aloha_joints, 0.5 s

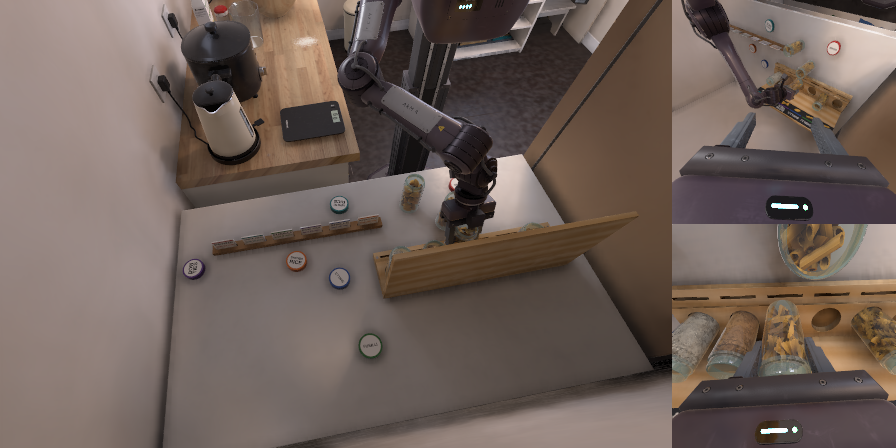R joints 64 23 -68 68 -71 -35 113, 631 -105 122, 33 4 -94, -14 99 0, 58. L joints 151 58 -84 139 -67 35 -152, 334 68 542, 46 -45 -76, -9 83 -54, 80. Torso joints 884. Base. Camera 971 -427 862, -50 1 -87, 10 99 -4
[2.639, 1.014, -1.469, 2.420, -1.177, 0.605, -2.654, 0.73, 1.121, 0.406, -1.187, 1.196, -1.238, -0.619, 1.965, 0.52, 0.884, 0.000, 0.000, 0.000]

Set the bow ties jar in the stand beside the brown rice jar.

[2.639, 1.016, -1.468, 2.422, -1.176, 0.606, -2.654, 0.73, 1.152, 0.323, -1.194, 1.045, -1.196, -0.617, 1.923, 0.44, 0.884, 0.000, 0.000, 0.000]
